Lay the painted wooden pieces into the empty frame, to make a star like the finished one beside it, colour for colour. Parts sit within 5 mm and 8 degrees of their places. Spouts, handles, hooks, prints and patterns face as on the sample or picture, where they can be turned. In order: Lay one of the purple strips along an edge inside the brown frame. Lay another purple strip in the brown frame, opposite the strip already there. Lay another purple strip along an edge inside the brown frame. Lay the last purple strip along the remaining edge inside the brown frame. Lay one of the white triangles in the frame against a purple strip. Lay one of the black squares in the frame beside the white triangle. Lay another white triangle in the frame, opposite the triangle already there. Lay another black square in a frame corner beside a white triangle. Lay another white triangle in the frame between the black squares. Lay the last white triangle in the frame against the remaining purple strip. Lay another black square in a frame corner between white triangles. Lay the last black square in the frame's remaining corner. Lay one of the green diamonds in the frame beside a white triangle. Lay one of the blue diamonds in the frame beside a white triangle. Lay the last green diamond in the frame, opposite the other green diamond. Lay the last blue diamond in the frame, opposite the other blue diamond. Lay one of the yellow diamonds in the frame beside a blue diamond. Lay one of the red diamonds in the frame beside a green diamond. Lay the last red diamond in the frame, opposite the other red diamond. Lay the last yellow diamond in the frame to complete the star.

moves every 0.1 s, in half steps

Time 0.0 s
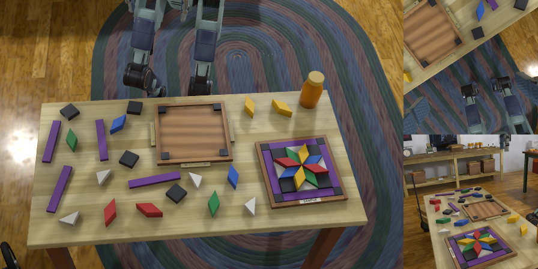C554 R478751535500600501402500522138e487653618

hold
R487506498500502500500
R469514494500504500500
R447524490500506500500
R428532488500508500460
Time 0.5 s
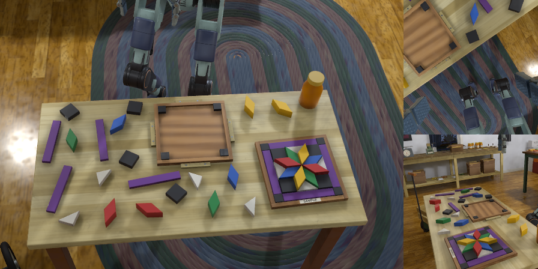C554 R470754534500600501403500525138e486653615

R416540486500508500460
R406546484500506500460
R404548483500506500460
R401548484497508501460
R401550484497508501460
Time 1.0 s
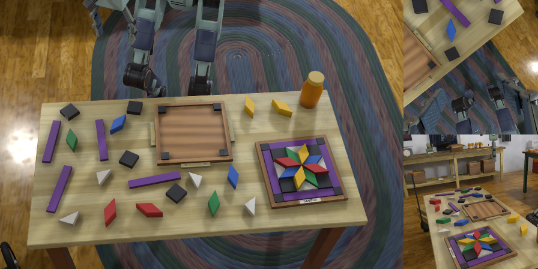C554 R447766530501600501405501531089e478658603

R404550483499506502460
R406552484499506502463
R406554484499508502500
R408554484499508502500
R408558484499506502500
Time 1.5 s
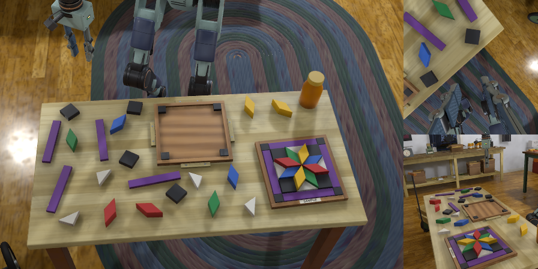C554 R421780526501600501407500537038e464668589

R409558485497506501500
R412560484497506501500
R414566485499508502500
R417570484499508502500
R426568487497506501500
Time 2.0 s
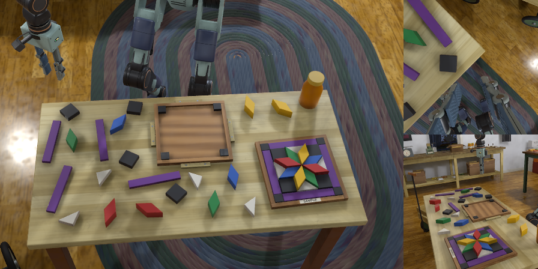C554 R395799522501600501410501544038e449685578

R441562489497506501500
R464546492499506502500
R480534495499506502500
R490520497
hold
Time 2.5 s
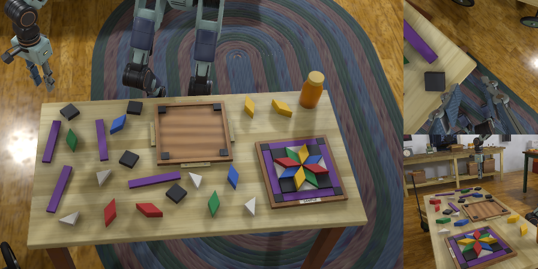C554 R388809520501600500412501547038e441696574

hold
hold
hold
B501500501
B508498506
B519494515
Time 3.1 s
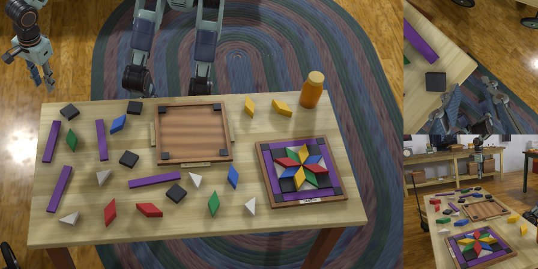C554 R388809520501600500412501547038e441696573

B532490525
B544488533
B553486540
B558485544
B560484546
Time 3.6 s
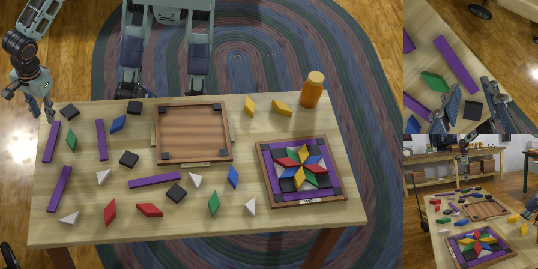C554 R394809484501600500406501535038e440696545

B561484547
B557485544
B549487537
B540489531
B529492523
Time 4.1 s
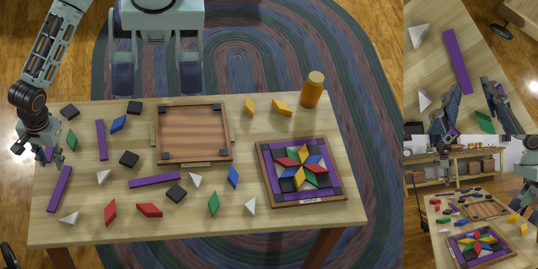C554 R405809447501600500402500521038e443696512

B516495513
hold
hold
hold
hold
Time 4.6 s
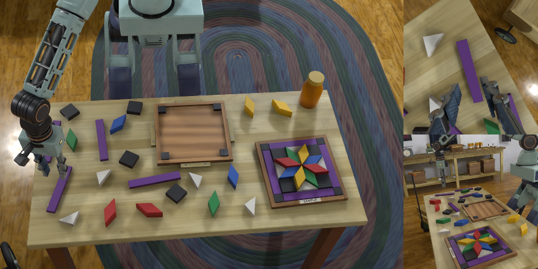C554 R409809439501600500402501518038e444696507

hold
hold
R500518500
R499536497
R499544497
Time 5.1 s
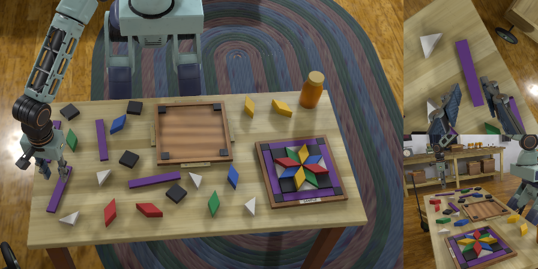C554 R409814439501600500402501518038e443698506

R500542496
R499540497
R499542497499500502500
R499532497
R501522498
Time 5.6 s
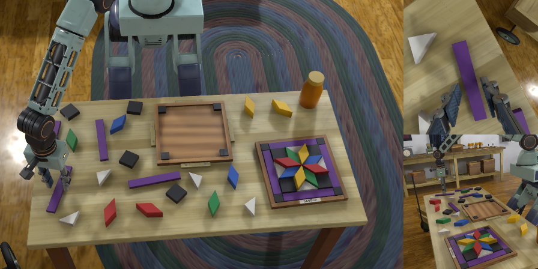C554 R409824438500600500402500518038e442704503

R500518500
R500516500
R500508500
R500502500
R500502500500500500482
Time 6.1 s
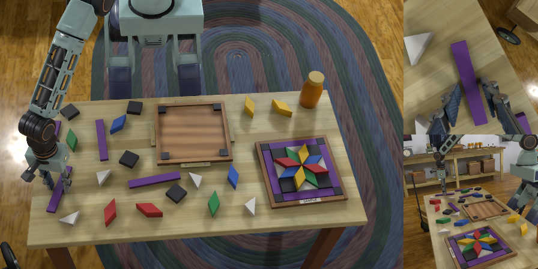C554 R409827438500600500402500518038e442706502

hold
R500500500
hold
hold
hold
R500498500500500500493
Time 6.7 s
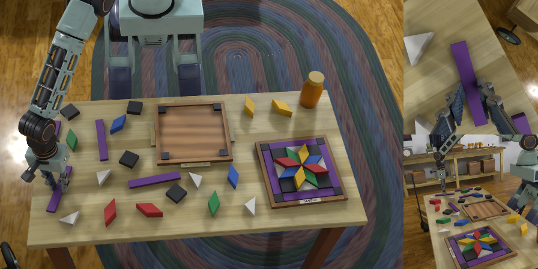C554 R409827438500600500402500518024e442706502

R500488500500500500504
R504476502500502500500
R515460505500514500500
R532450511498526499500
R559454520498530499500
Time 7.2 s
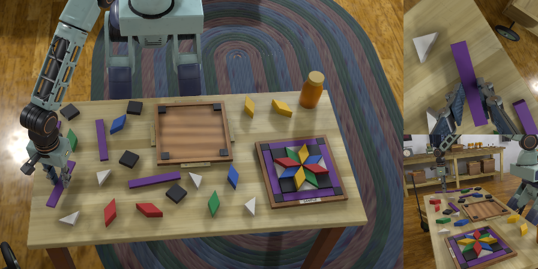C554 R412819439500600499404500528024e445699505

R585466527500532500500
R599480530501532498500
R600488532499532497500
R600496532499532497500
R601500531498532499500
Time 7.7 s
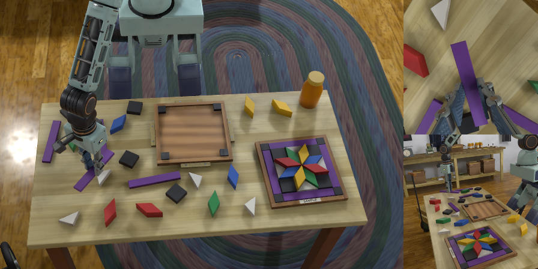C554 R434814447500600497415502553024e461685510

R601500531500532500500
R602500533501532498500
R602500533499532497500
R602500533499534497500
R602500533499532497500
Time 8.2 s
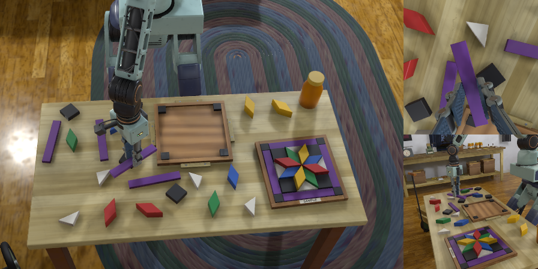C554 R464814456500600496438503578024e479678516

R600502532499532497500
R602502533499532497500
R602502533499532497500
R602506531499532497500
R599510530499532497500
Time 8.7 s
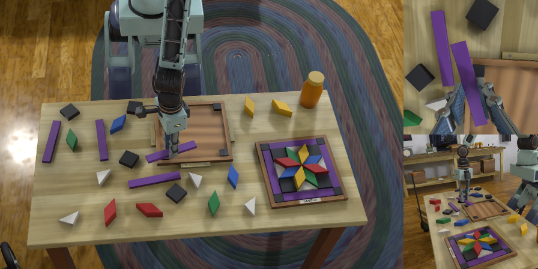C554 R492815465500600494464506593024e496676524

R582518528499532497500
R567524523498532495500
R539526512497528496500
R518522504499520497500
R505514503501512498500
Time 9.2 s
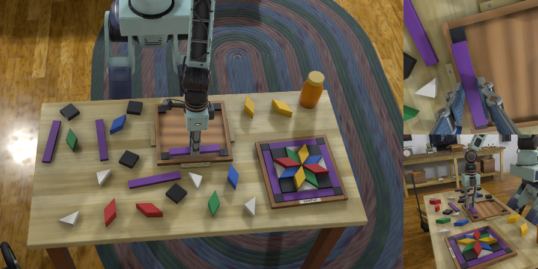C554 R506820470500600492489508599024e507679526

hold
hold
hold
hold
R499502497499500502500
R500504496
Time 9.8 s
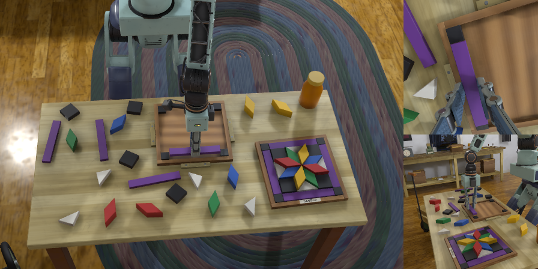C554 R506821470501600493491507599024e507679526

R501508498
R500510500
R500510500
R500510500
R500512500
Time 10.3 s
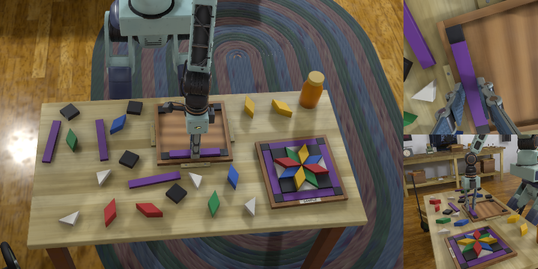C554 R506823469500600492491508599024e508681525

R500510500498500499500
R500506500
R500502500
hold
hold
R500502500500500500510
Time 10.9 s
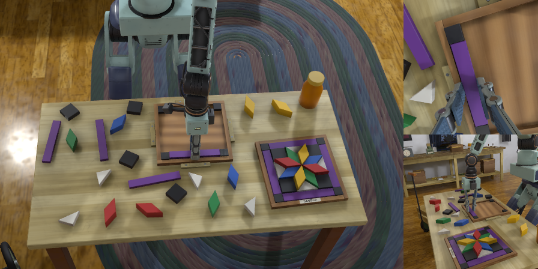C554 R506825469500600492491508599024e508681524

R500502500500500500508
hold
hold
R500492500
R500480500
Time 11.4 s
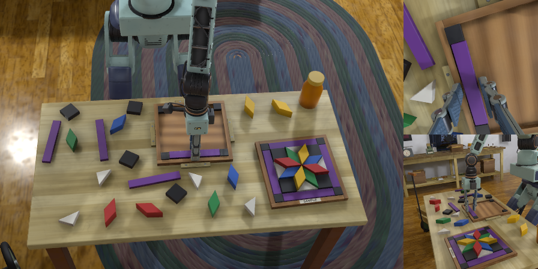C554 R506824469500600492491508599032e508681524

R490468493502498501500
R476460482504494502500
R452462461504492502506
R429472444504492500500
R416490435506492501500
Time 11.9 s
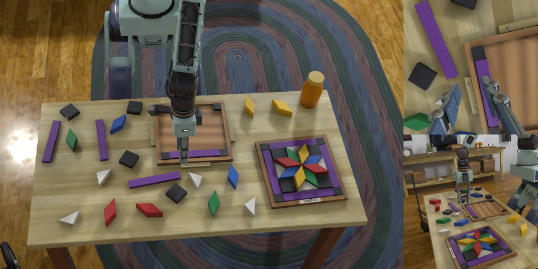C554 R494815460500600495485505599038e502679523

R410502433506490501500
R419512439504490500500
R437522452504492500500
R457528466504492502500
R479530483502494501500
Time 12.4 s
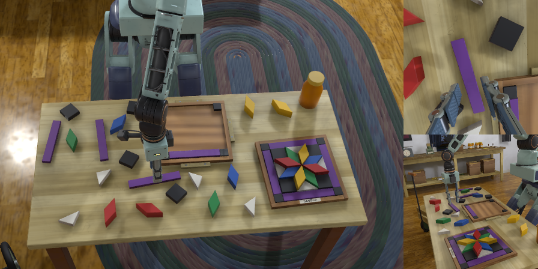C554 R477820447500600500477500597038e492689510

R492520494500496500500
R498508499
hold
hold
hold
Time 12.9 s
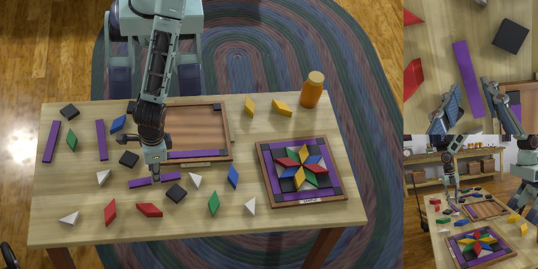C554 R477822447500600500476500597038e491691508

R500512500
R500522500
R500522500
R500516500
R500510500
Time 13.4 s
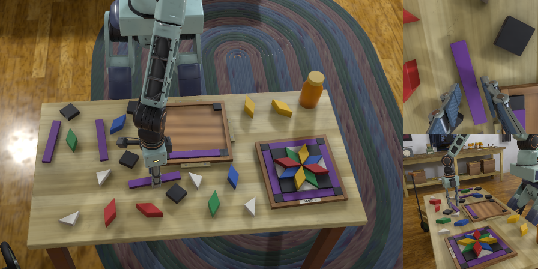C554 R477826447500600500476500597038e491693507

hold
hold
R500500500500500500482
hold
hold
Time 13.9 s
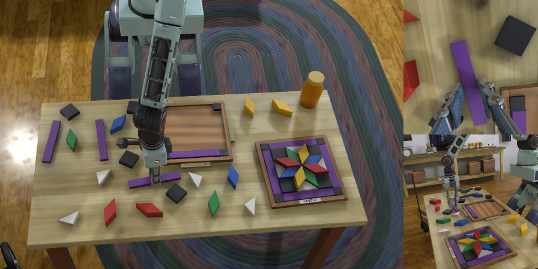C554 R477827447500600500476500597024e491693506

hold
R500500500500500500493
hold
R500498500
R500488500
